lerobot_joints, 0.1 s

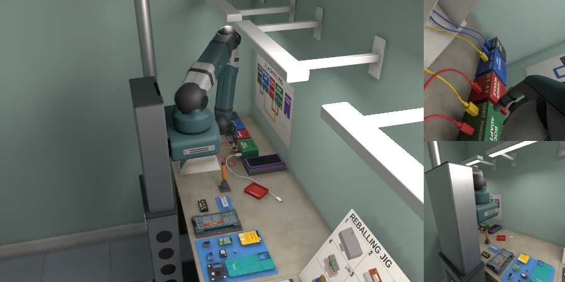R joints -50 62 135 -65 -27, 319 301 86, 36 0 -93, 33 94 13, 50, tips 15 2 124, 16 91 125, 7 43 74. Torso joints 810. Base. Camera -165 -1259 1095, 19 83 -52, 97 -24 -3
{"j1.pos": -49.6, "j2.pos": 61.9, "j3.pos": 135.3, "j4.pos": -65.2, "j5.pos": -26.6, "grip.pos": 52, "thumb_x.pos": 15.3, "thumb_y.pos": 2.4, "thumb_z.pos": 124.4, "index_x.pos": 15.6, "index_y.pos": 90.9, "index_z.pos": 125.4, "middle_x.pos": 6.6, "middle_y.pos": 43.5, "middle_z.pos": 73.9, "t1.pos": 810.2, "forward.pos": 0.0, "left.pos": 0.0, "turn_left.pos": 0.0}

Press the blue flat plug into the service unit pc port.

{"j1.pos": -49.5, "j2.pos": 61.9, "j3.pos": 135.3, "j4.pos": -65.2, "j5.pos": -26.7, "grip.pos": 34, "thumb_x.pos": 15.3, "thumb_y.pos": 15.4, "thumb_z.pos": 124.4, "index_x.pos": 15.6, "index_y.pos": 78.9, "index_z.pos": 125.4, "middle_x.pos": 6.6, "middle_y.pos": 44.3, "middle_z.pos": 73.1, "t1.pos": 810.2, "forward.pos": 0.1, "left.pos": 0.0, "turn_left.pos": 0.0}
